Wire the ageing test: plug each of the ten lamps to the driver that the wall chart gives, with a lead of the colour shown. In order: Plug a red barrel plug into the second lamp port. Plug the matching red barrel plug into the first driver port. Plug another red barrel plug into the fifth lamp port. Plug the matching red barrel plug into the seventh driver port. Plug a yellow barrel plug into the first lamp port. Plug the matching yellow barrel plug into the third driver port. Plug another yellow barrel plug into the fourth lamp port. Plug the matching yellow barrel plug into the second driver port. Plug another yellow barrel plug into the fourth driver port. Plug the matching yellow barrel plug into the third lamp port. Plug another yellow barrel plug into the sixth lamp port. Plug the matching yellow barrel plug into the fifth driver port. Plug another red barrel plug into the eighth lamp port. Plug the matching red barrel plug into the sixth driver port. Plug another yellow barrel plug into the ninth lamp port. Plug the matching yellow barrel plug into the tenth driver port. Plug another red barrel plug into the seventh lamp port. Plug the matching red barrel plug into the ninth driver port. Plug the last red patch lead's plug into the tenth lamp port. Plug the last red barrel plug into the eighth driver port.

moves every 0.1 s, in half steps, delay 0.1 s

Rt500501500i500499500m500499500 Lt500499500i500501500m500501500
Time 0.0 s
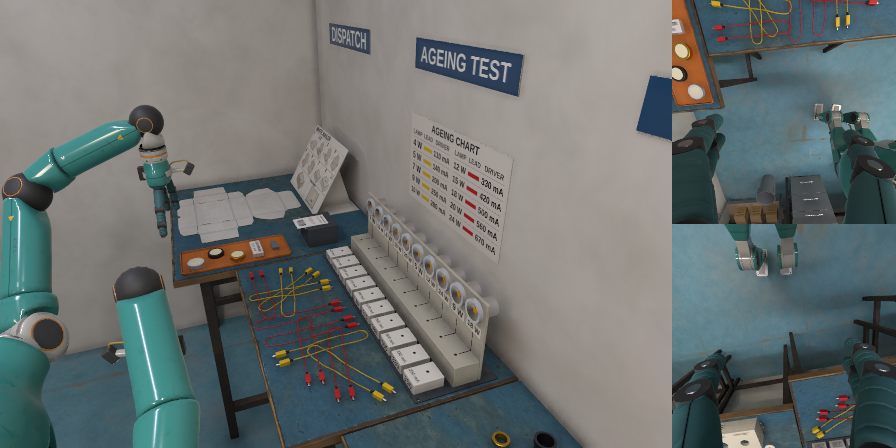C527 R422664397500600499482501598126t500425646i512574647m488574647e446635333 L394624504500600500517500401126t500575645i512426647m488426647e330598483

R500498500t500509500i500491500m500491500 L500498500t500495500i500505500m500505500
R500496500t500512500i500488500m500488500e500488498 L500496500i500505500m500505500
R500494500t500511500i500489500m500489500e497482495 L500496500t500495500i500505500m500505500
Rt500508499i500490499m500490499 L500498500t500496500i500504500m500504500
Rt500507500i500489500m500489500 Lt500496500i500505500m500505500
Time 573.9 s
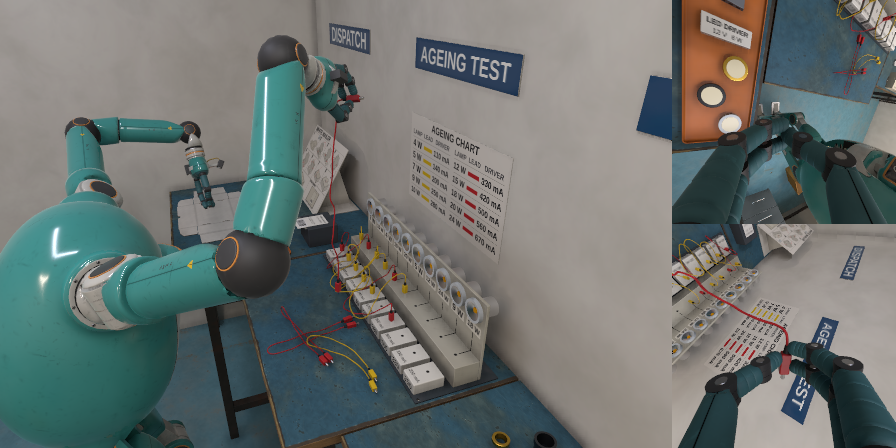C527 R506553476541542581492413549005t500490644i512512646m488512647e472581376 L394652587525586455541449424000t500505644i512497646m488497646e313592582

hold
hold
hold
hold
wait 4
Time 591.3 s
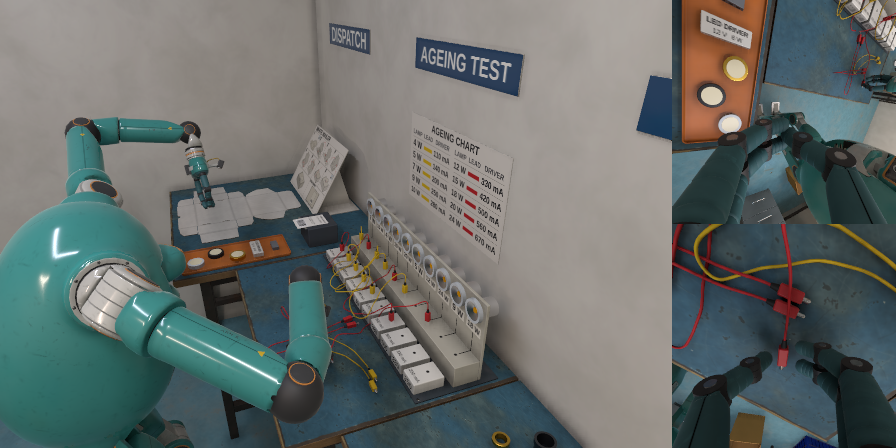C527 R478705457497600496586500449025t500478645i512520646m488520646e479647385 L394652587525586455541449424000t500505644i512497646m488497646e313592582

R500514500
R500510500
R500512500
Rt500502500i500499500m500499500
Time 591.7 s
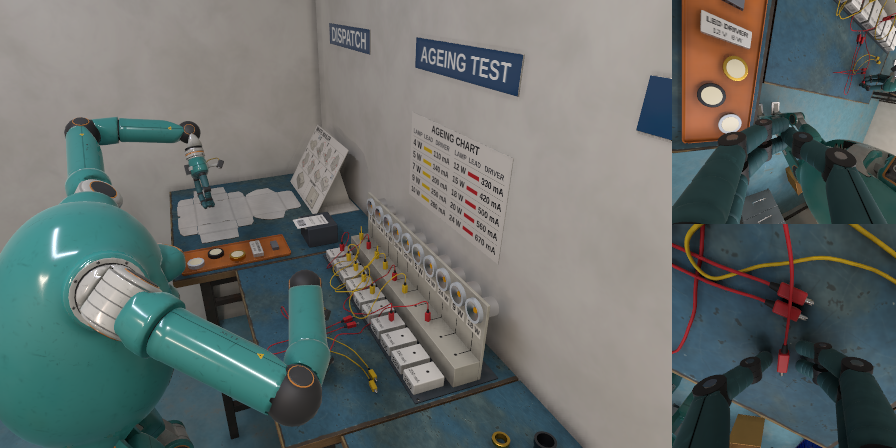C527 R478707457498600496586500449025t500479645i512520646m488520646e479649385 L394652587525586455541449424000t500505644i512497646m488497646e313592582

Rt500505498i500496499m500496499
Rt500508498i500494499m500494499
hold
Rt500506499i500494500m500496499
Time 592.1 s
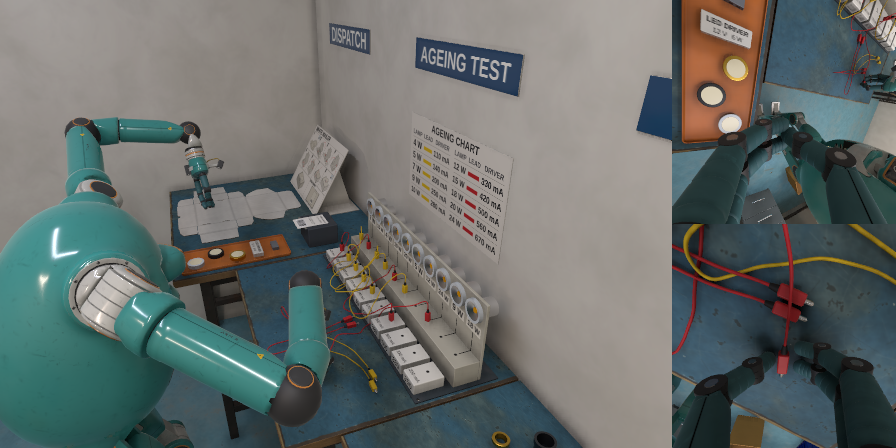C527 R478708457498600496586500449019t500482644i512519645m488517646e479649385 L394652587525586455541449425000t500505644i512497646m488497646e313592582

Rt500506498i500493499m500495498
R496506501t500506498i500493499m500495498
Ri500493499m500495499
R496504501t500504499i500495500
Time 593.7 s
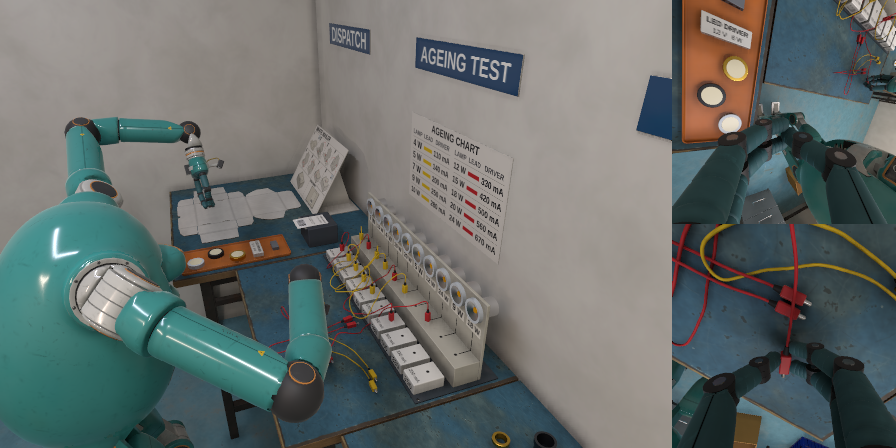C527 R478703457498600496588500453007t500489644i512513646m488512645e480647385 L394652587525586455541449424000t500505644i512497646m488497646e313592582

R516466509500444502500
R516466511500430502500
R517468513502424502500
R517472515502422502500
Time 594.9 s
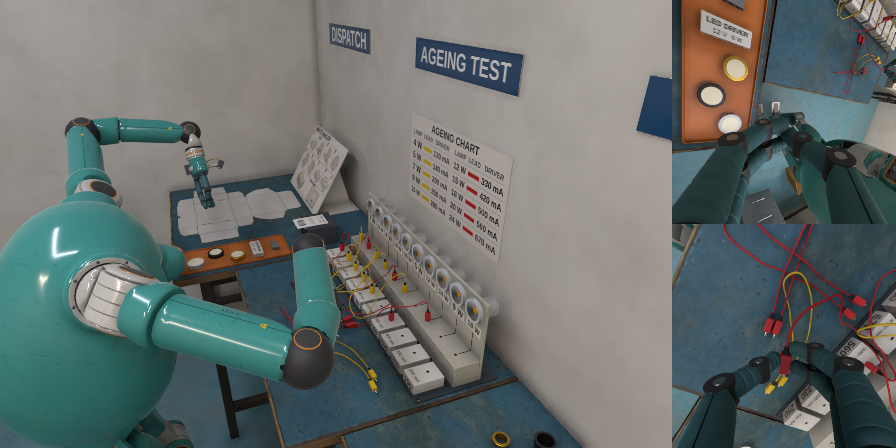C527 R490686468513599508552486584007t500489644i512513646m488512645e484633388 L394652587525586455541449424000t500505644i512497646m488497646e313592582

R536478546538512468500
R538480546546536475500
R536484546552550486500
R533488544556554493500
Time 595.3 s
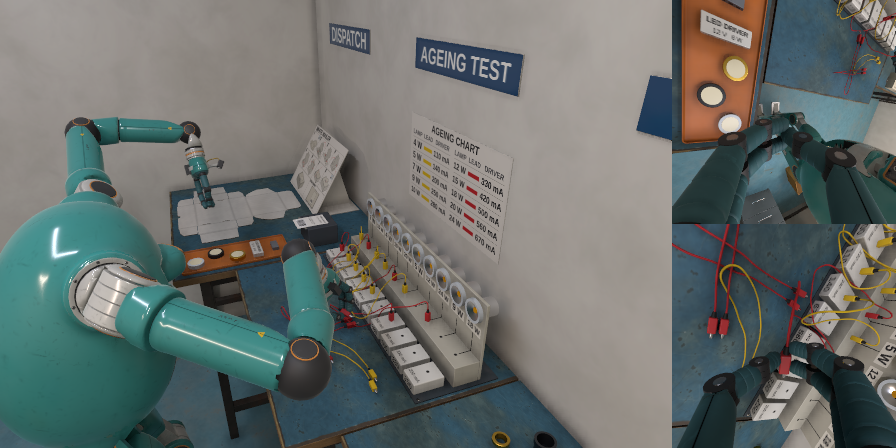C527 R499681479539586533551450570007t500489644i512513646m488512645e483636386 L394652587525586455541449424000t500505644i512497646m488497646e313592582

R533494542560552496500
R535496542563550500500
R535500544566546501500
R535502544568542503500
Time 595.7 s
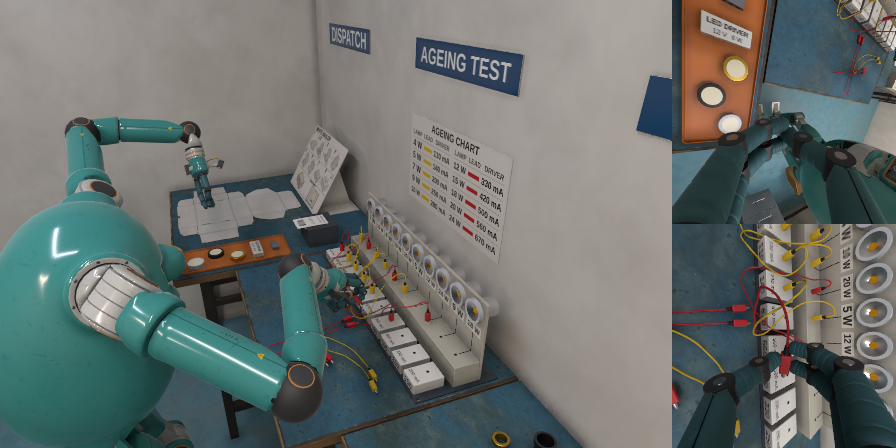C527 R507679489556566549568429518007t500489644i512513646m488512645e479649386 L394652587525586455541449424000t500505644i512497646m488497646e313592582

R535508544571536506500e452592516
R535512542573532508500e441596522
R535516542573528508500e428602529
R534522540575524509500e414602540
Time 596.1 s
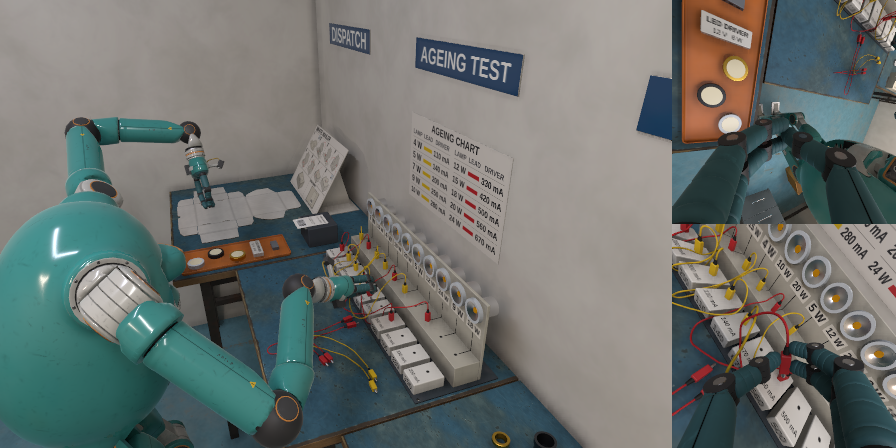C527 R515680500568541561570438464007t500489644i512513646m488512645e469668390 L394652587525586455541449424000t500505644i512497646m488497646e313592582

R534532536573520510500
R531538531567514509500
R523542524555508508500
R518540517540506504500
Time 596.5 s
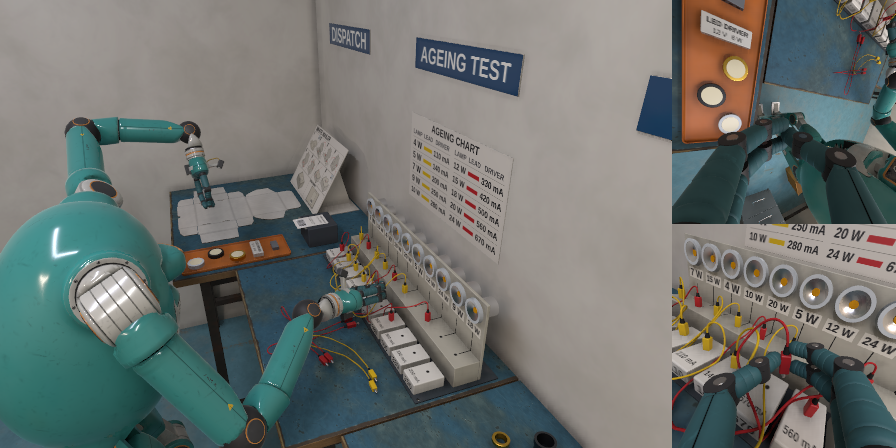C527 R521685507574514566567471431007t500489644i512513646m488512645e450688400 L394652587525586455541449424000t500505644i512497646m488497646e313592582

R510530510521504502500
R505520505508500500500
hold
R500504500
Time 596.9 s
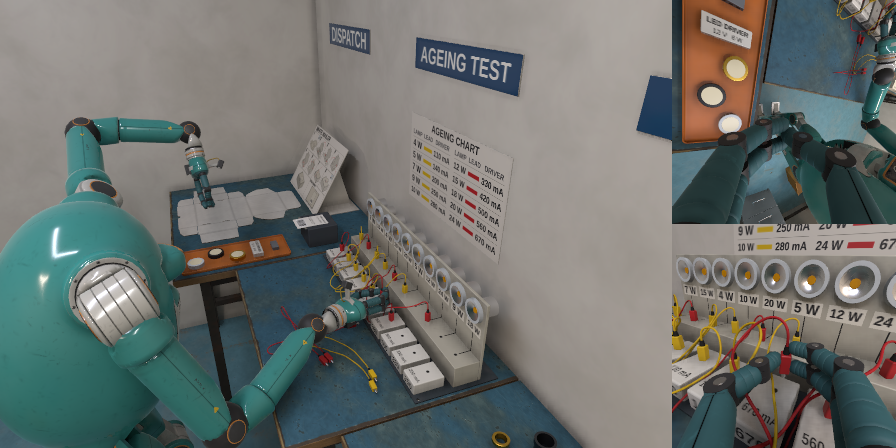C527 R523691510575506566566483427007t500489644i512513646m488512645e439695409 L394652587525586455541449424000t500505644i512497646m488497646e313592582

hold
hold
R498504502498500502500
R497508505497500505500
R495512505495500507500
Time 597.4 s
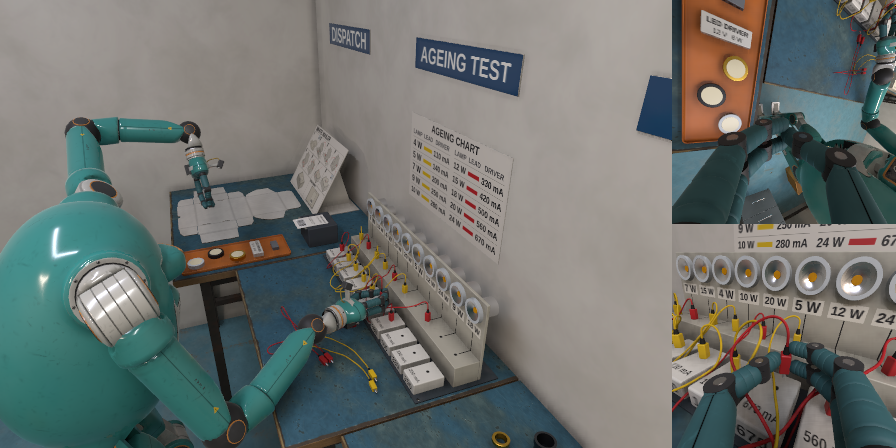C527 R523691510575506566566483427007t500489644i512513646m488512645e439695409 L394652587525586455541449424000t500505644i512497646m488497646e313592582

R493516505496500509500
R497516505e509496496
R498514502e504498497
R500512500e498502500
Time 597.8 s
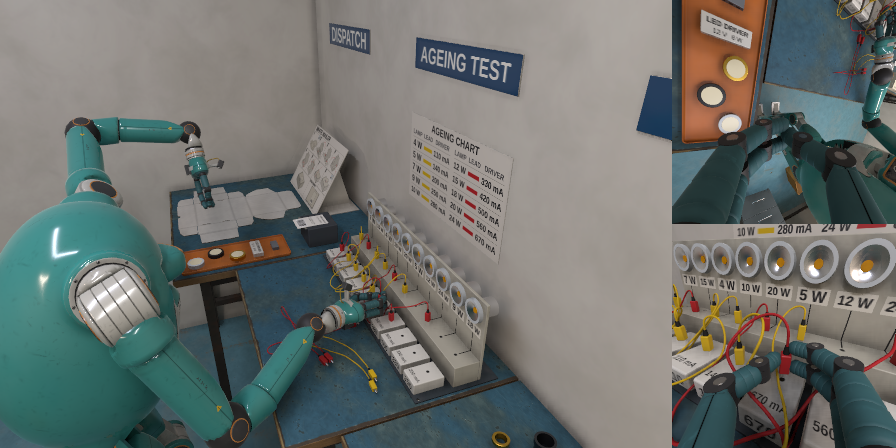C527 R522694511574512566567484427007t500489644i512513646m488512645e440694409 L394652587525586455541449424000t500505644i512497646m488497646e313592582

R500508500e496502503
Re498502500
hold
R500502500
hold
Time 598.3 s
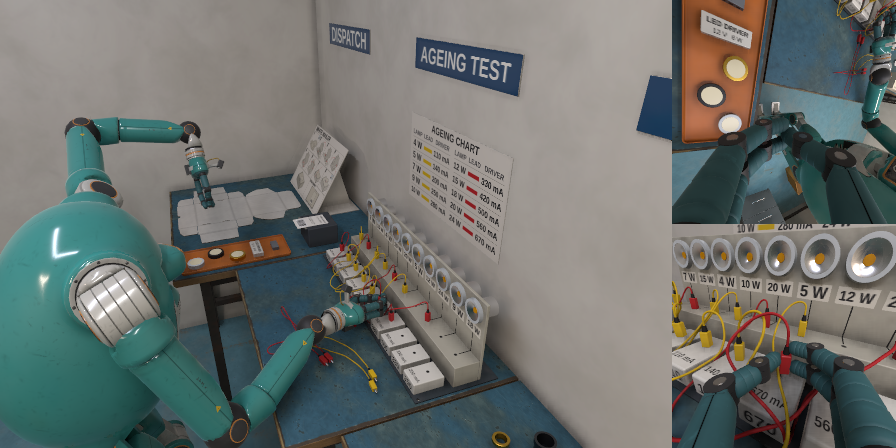C527 R522696511574512566567484427007t500489644i512513646m488512645e440695409 L394652587525586455541449424000t500505644i512497646m488497646e313592582

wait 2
R500504500t500509496i500492497m500492497
R500508500t500510496i500491497m500491497
R500514500
R500518500
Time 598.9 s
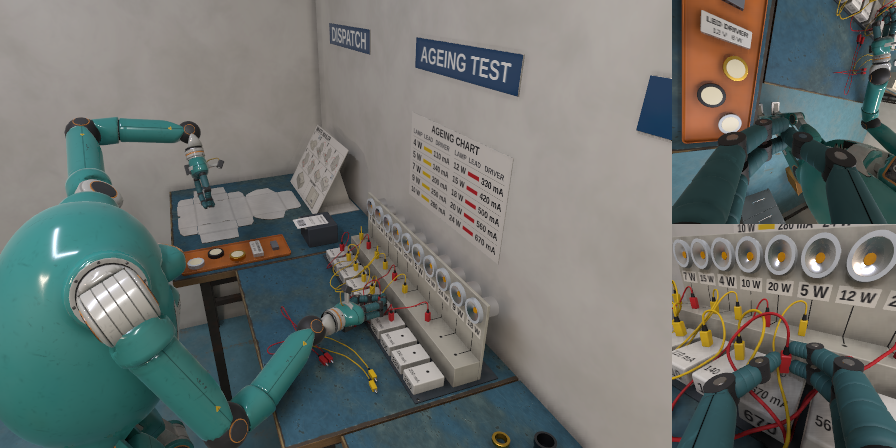C527 R522696511574511566567484427006t500489644i512512645m488512645e439695409 L394652587525586455541449424000t500505644i512497646m488497646e313592582

R500520498498502502500
R502520498498502502500
R502520498
R502518498
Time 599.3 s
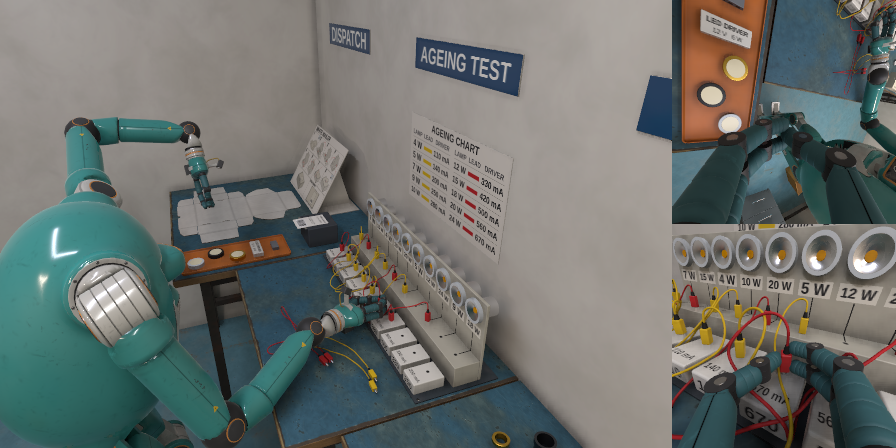C527 R522697511575511566567484427006t500490644i512513646m488513646e438695410 L394652587525586455541449424000t500505644i512497646m488497646e313592582

R502510498
R502504498
hold
R500504500
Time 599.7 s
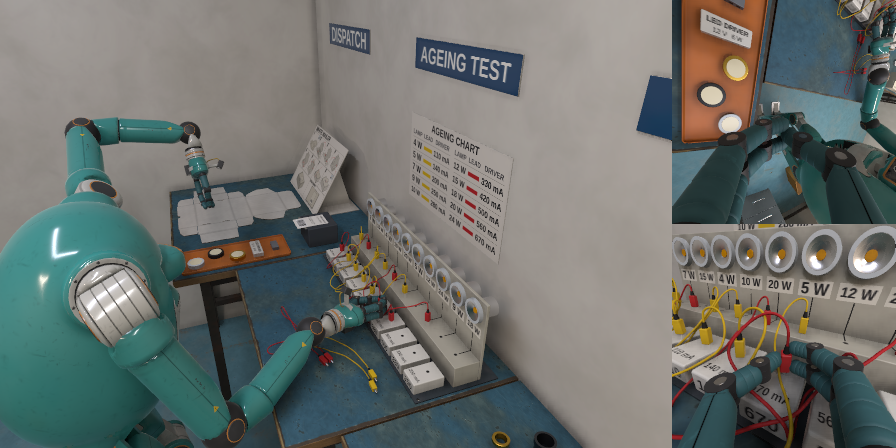C527 R522697511575511566567484427006t500490644i512513646m488513646e438695410 L394652587525586455541449425000t500505644i512497646m488497646e313592582

hold
hold
R502504500
hold
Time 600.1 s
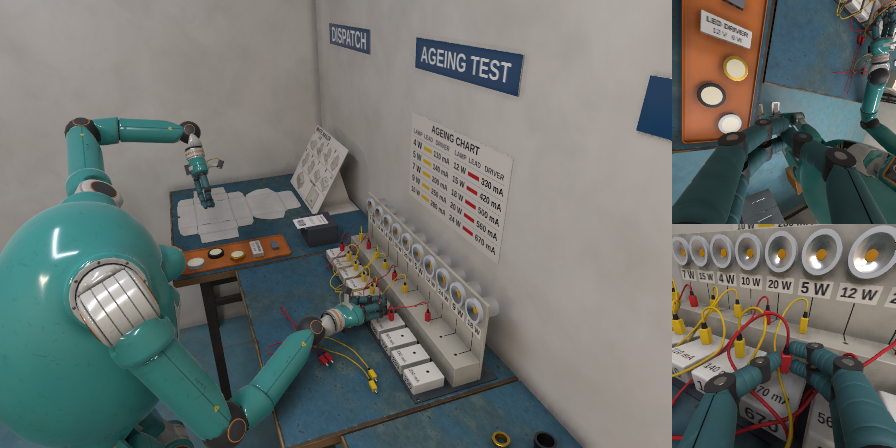C527 R522697511575512565566484427006t500490644i512513646m488512646e438695410 L394652587525586455541449424000t500505644i512497646m488497646e313592582

R502506500
R500512502
R500516502
R502522500
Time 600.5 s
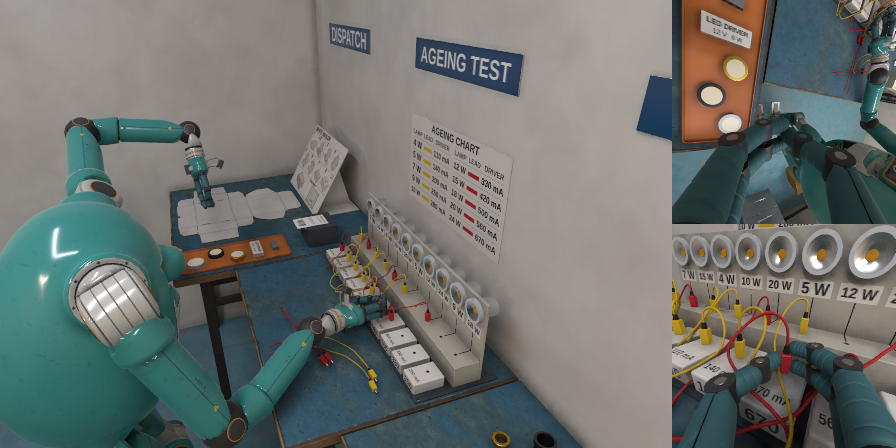C527 R522697511575511566566484427006t500490644i512513646m488513646e438695410 L394652587525586455541449424000t500505644i512497646m488497646e313592582

R502524498
R502524498498502502500
hold
hold
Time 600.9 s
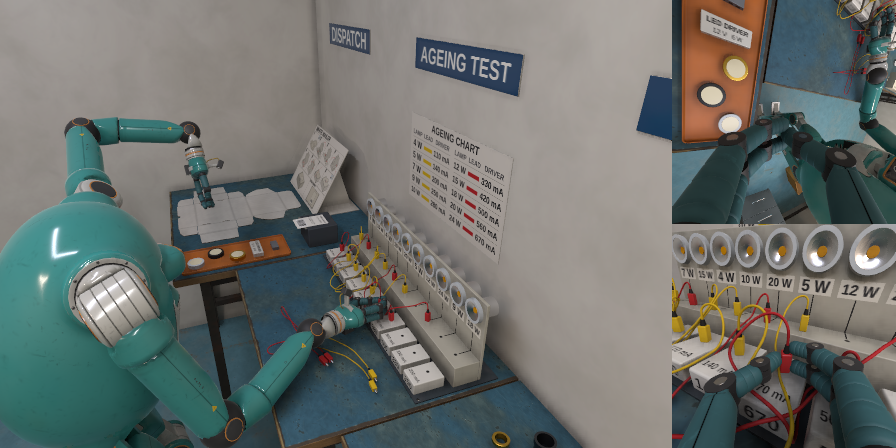C527 R522699511575511565566484427006t500490644i512513646m488513646e437696411 L394652587525586455541449424000t500505644i512497646m488497646e313592582

R500508500
R500500500
R500498500
hold
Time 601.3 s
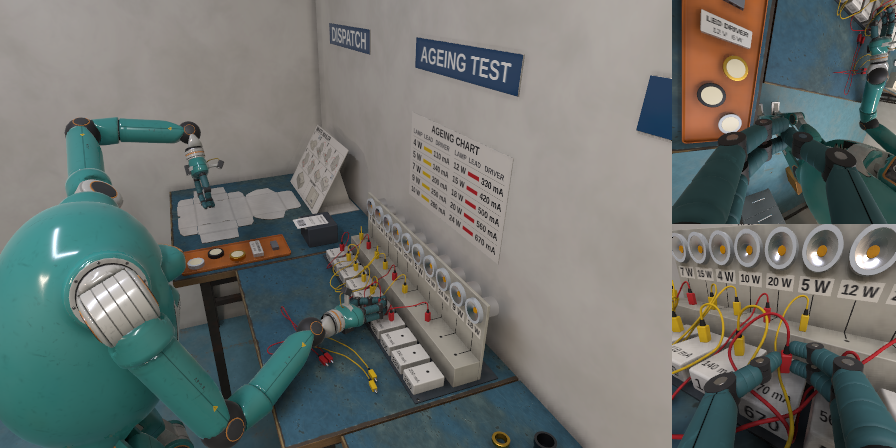C527 R522698511575512565566484427006t500490644i512513646m488513646e437696411 L394652587525586455541449425000t500505644i512497646m488497646e313592582

hold
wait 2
Rt500505497i500494498m500494498
Rt500496500i500502500m500502500
Rt500490502i500507501m500507501
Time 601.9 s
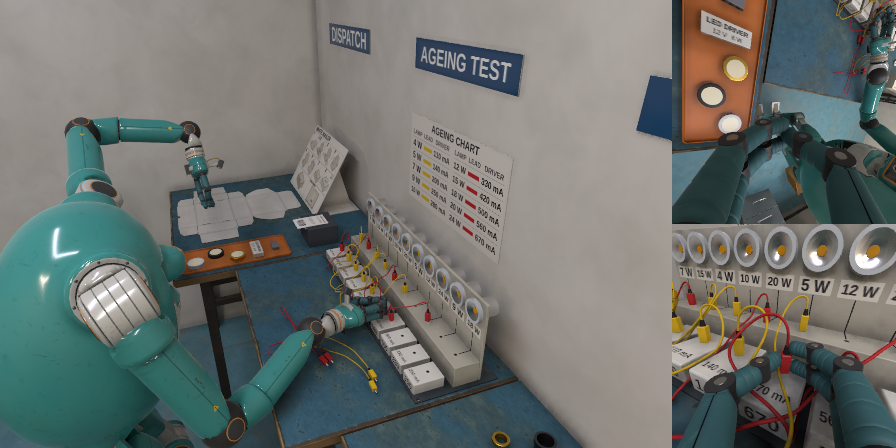C527 R522698511575512565566484427006t500489644i512513646m488513646e438696411 L394652587525586455541449424000t500505644i512497646m488497646e313592582

Rt500490502i500508501m500508501
Rm500507501
Ri500503500m500506500
Rt500499500m500504500
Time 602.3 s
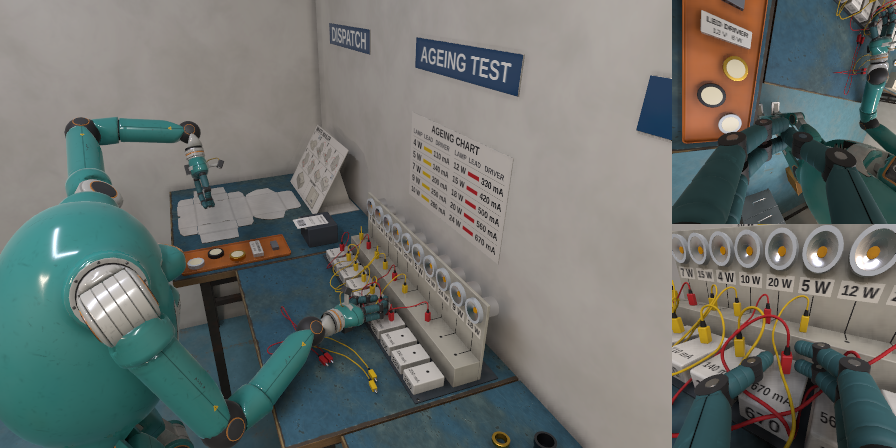C527 R522698511575512565566484427023t500479646i512520647m488519647e438696411 L394652587525586455541449424000t500505644i512497646m488497646e313592582

hold
R500500498
R497500496
R495498493
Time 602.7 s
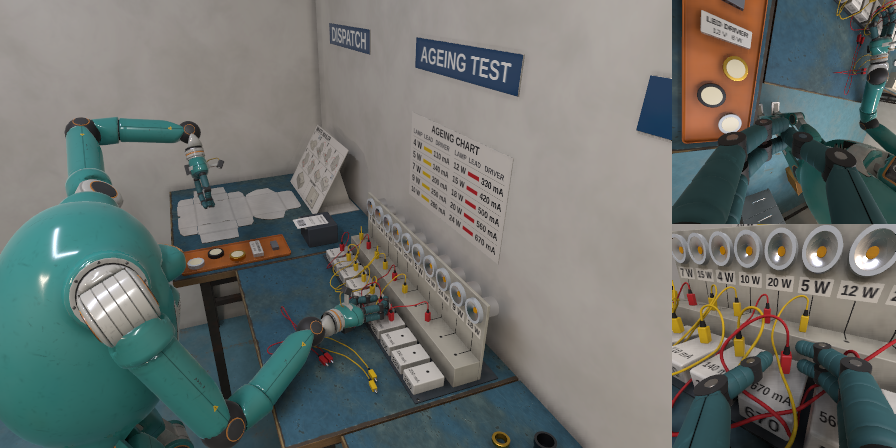C527 R522698511575512565566484427025t500479646i512520647m488522646e437696411 L394652587525586455541449424000t500505644i512497646m488497646e313592582

R490496492m500500501
R488494490
R487490488
R482476481496500501500m500499500
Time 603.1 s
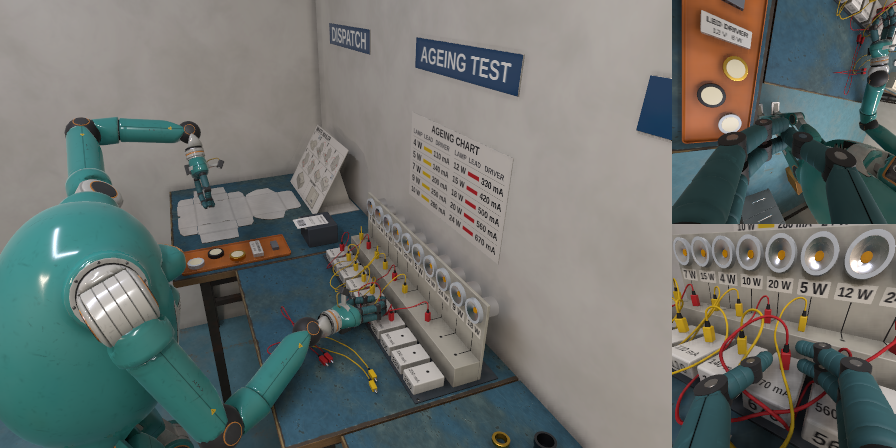C527 R520697510575512565566484427025t500479646i512520647m488522647e436696409 L394652587525586455541449424000t500505644i512497646m488497646e313592582

R474462473488498502500m500498499e529484449
R468446463474496505500e562464433
R467436458460494506500e587442434
R472434453447490511500
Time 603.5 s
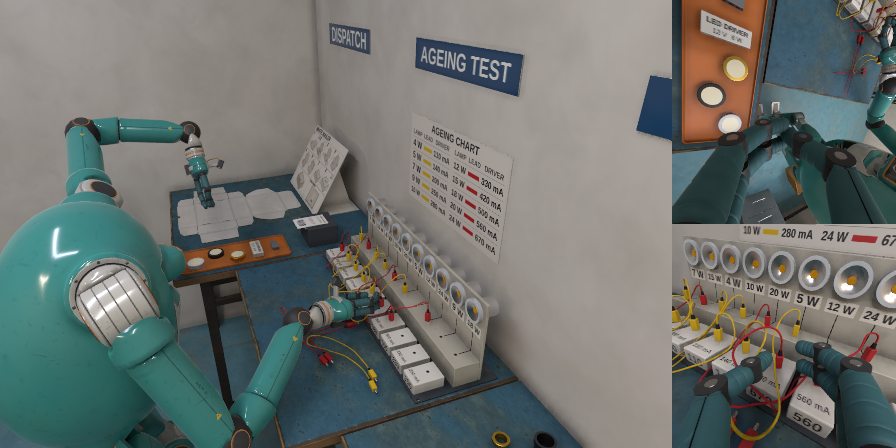C527 R515689504574519564567478429025t500479646i512520647m488521647e443693399 L394652587525586455541449424000t500505644i512497646m488497646e313592582

R480436449435484513500
R488446441430478516500
R497454431428474516500
R504468426431472520500
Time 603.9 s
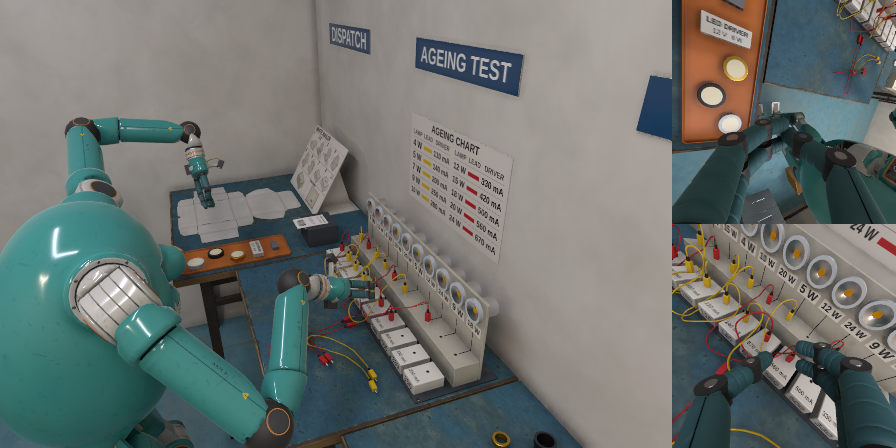C527 R511676490563556554578455456024t500479646i512521647m488520646e465673389 L394652587525586455541449425000t500505644i512497646m488497646e313592582

R507482423433468522500
R513498422438464525500i500499500
R515512424440462528500
R515530430445458531500
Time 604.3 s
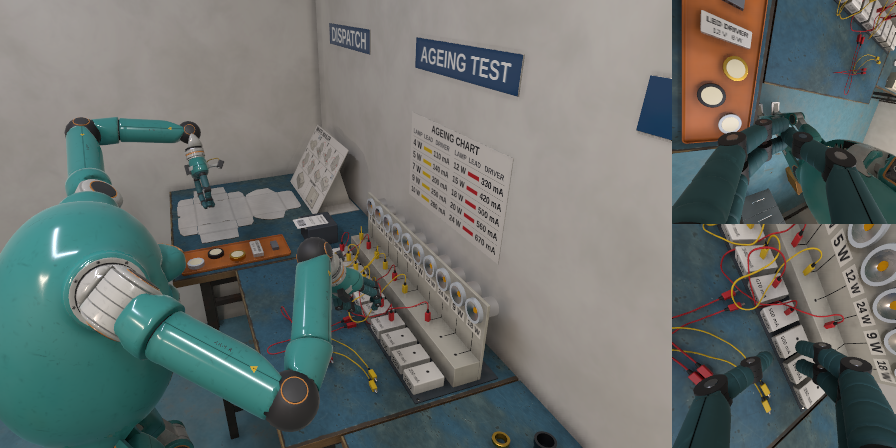C527 R512675472541586532590457499024t500479646i512520647m488520646e477651384 L394652587525586455541449424000t500505644i512497646m488497646e313592582

R515544440449458533500
R515554450455460531500
R513556463463464530500
R507552474472472524500
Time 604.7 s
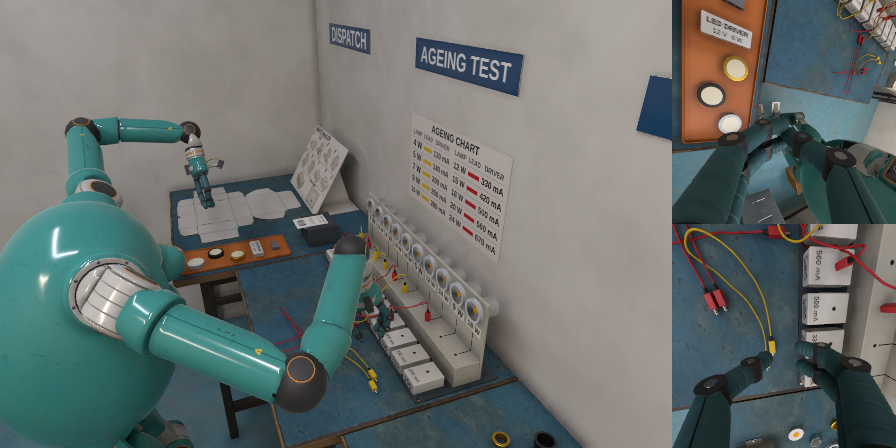C527 R514685459513599507591486538024t500479646i512520647m488520646e481643386 L394652587525586455541449424000t500505644i512497646m488497646e313592582

R505542485483482516500
R503530493491490508500
R502516498
hold
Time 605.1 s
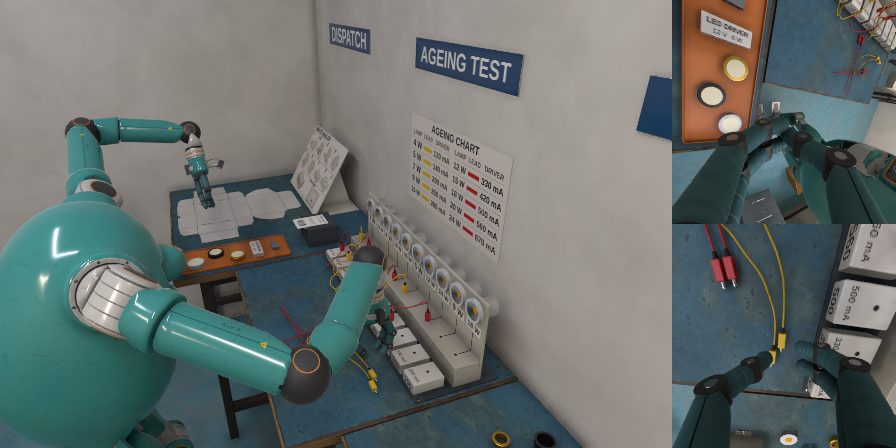C527 R515693456502600496587500550024t500479646i512520647m488520646e482644391 L394652587525586455541449424000t500505644i512497646m488497646e313592582

R500502500
hold
hold
R500512500
R498526500498498500500
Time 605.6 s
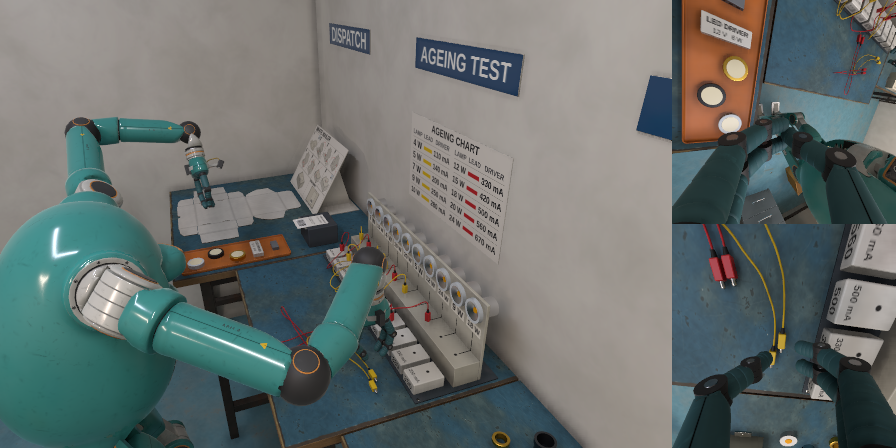C527 R515693456502600496587500550024t500479646i512520647m488520646e482644391 L394652587525586455541449424000t500505644i512497646m488497646e313592582

R498540500
R498548502498496500500
R498546500
R498534500
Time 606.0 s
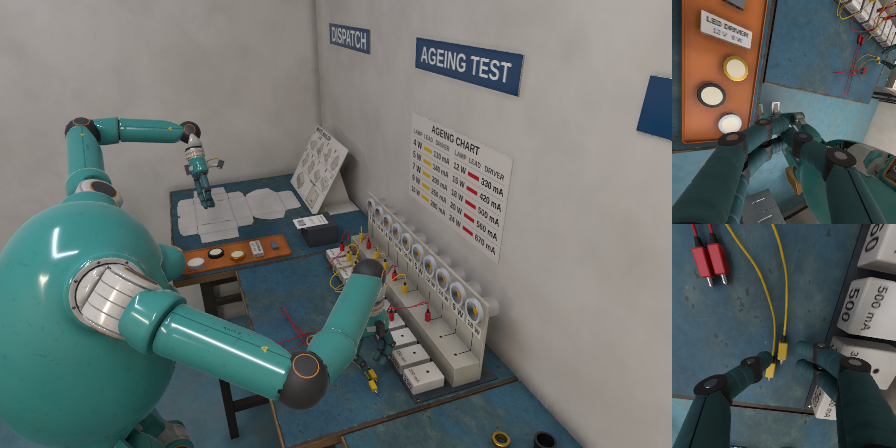C527 R515702456502600495585501552024t500479646i512520647m488520646e481647391 L394652587525586455541449424000t500505644i512497646m488497646e313592582

R500524500
R500520500
R500514500
R500510500
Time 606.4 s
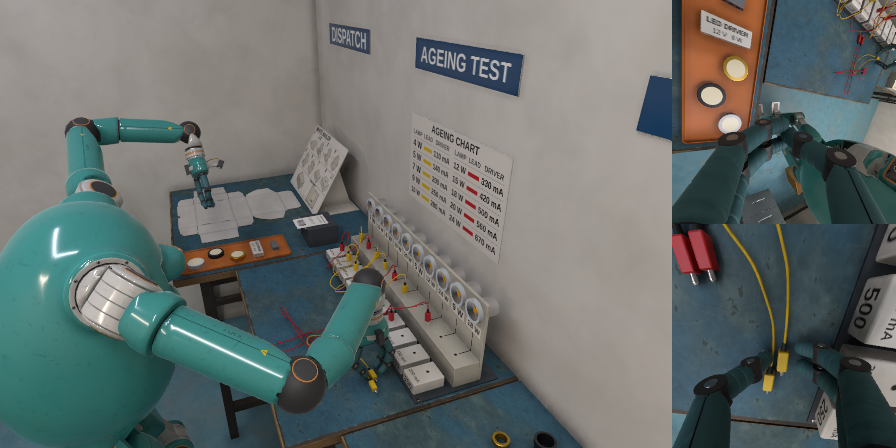C527 R514707456502600495585501552024t500479646i512520647m488520646e480650392 L394652587525586455541449424000t500505644i512497646m488497646e313592582

Ri500501500
hold
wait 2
Rt500508500i500493500m500492500
Rt500502499i500499500m500499500
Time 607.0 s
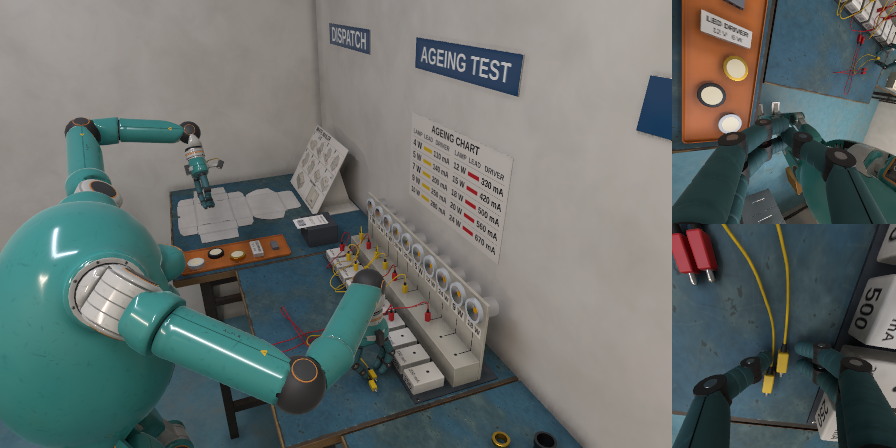C527 R514708456502600495585501552024t500479645i512520646m488520646e480650392 L394652587525586455541449424000t500505644i512497646m488497646e313592582

Rt500507498i500495499m500495499
R500506500t500512495i500492497m500492497
Rt500512496i500492498
R498504498
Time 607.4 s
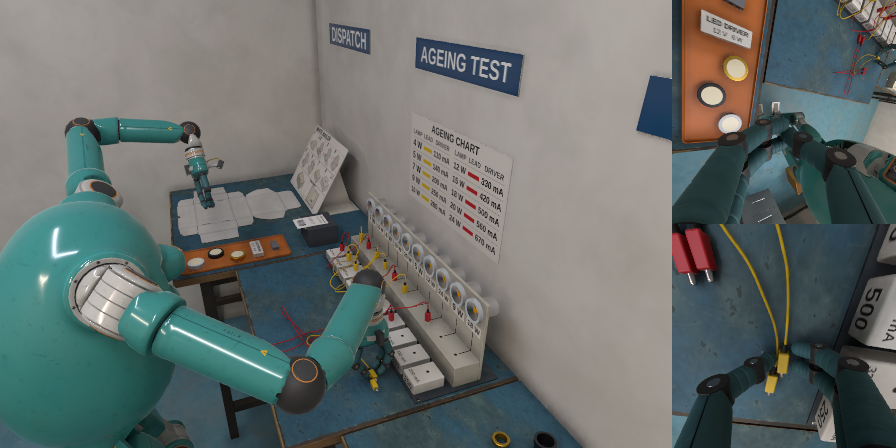C527 R514708456502600495585501552016t500483644i512516645m488516646e480650392 L394652587525586455541449425000t500505644i512497646m488497646e313592582

Ri500495499m500495498
R498502498t500506498
R498502498
Ri500495499
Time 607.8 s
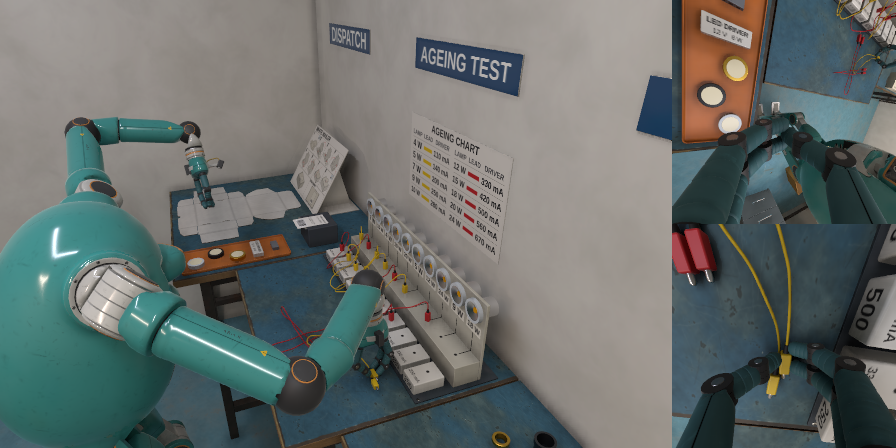C527 R514708456502600495585500552007t500489643i512513645m488513645e480651392 L394652587525586455541449424000t500505644i512497646m488497646e313592582

R498500498m500494498
R498496498i500494499
R500490498
R500484500
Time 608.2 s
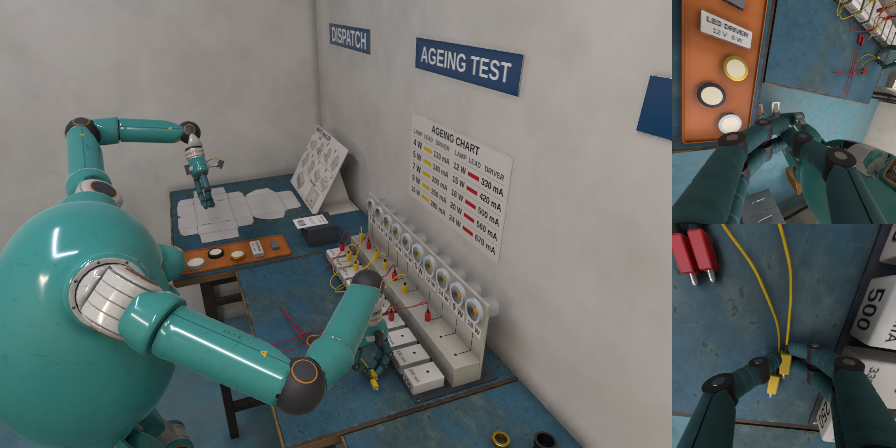C527 R514708456502600495585501552006t500489643i512512645m488513645e480650391 L394652587525586455541449424000t500505644i512497646m488497646e313592582

R500478500t500507498
R500474500
R500476500
Ri500493498m500493498
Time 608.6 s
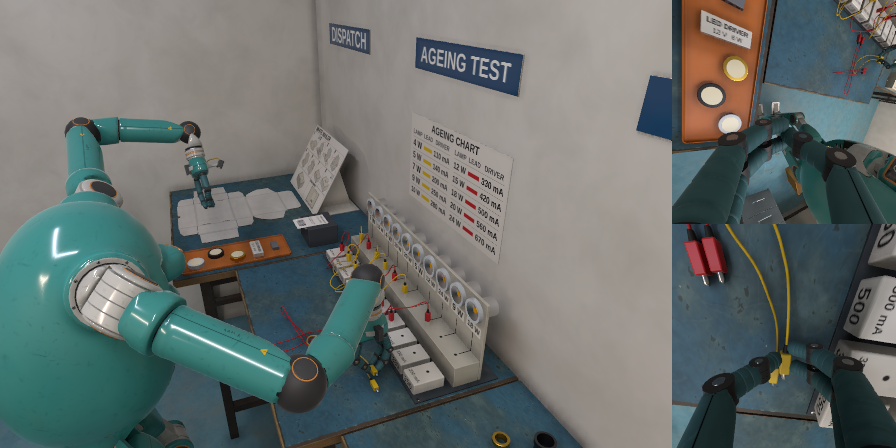C527 R514703455502600495585501552006t500489643i512512646m488513645e481649391 L394652587525586455541449424000t500505644i512497646m488497646e313592582

R500498500
hold
hold
R498494500
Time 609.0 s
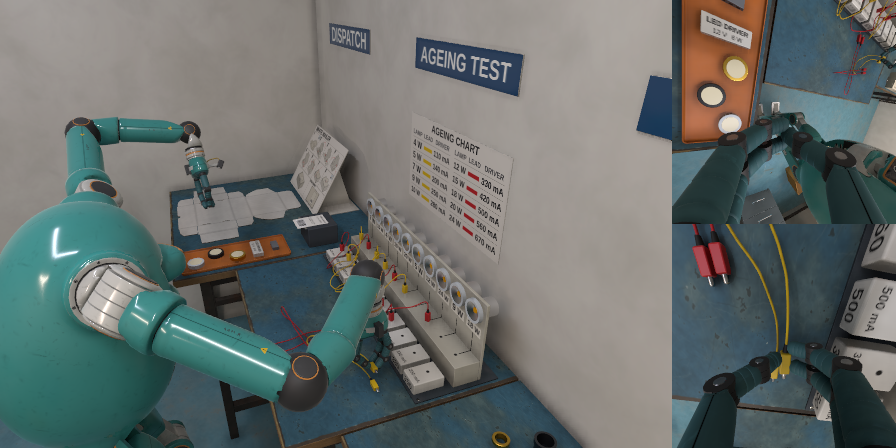C527 R514702456502600495585501552006t500489644i512512646m488513646e481648391 L394652587525586455541449424000t500505644i512497646m488497646e313592582

R496482501504498499500
R491464504510494498500
R481448508515490495500
R467430517521486492500e497474464
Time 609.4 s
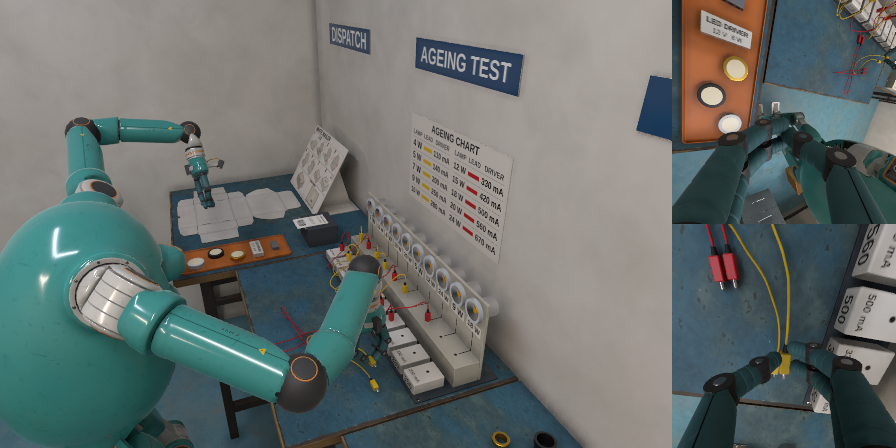C527 R513696456503600500584497554006t500489644i512512646m488513646e481647389 L394652587525586455541449424000t500505644i512497646m488497646e313592582

R454420523525482491500
R443416530528480488500
R437420531528480488500
R437420533528482486500
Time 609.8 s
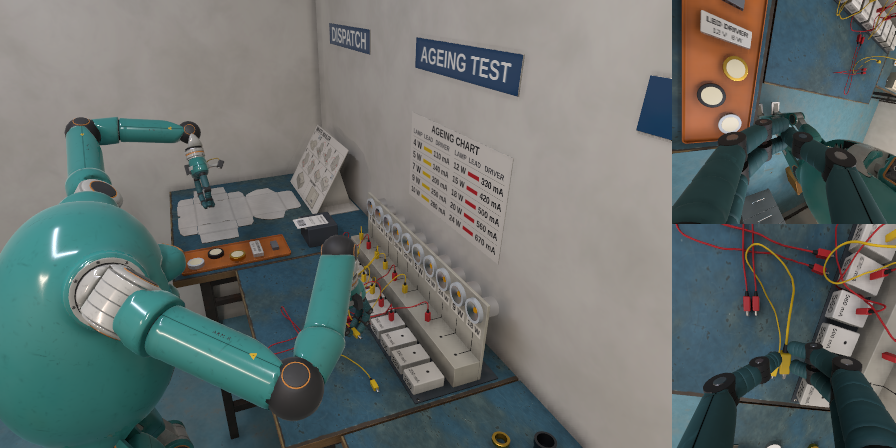C527 R504681462510598517576482562006t500489644i512512646m488513646e480642381 L394652587525586455541449424000t500505644i512497646m488497646e313592582

R439418532527482484500
R443414530527482484500
R448410527529480484500
R456406523529482484500
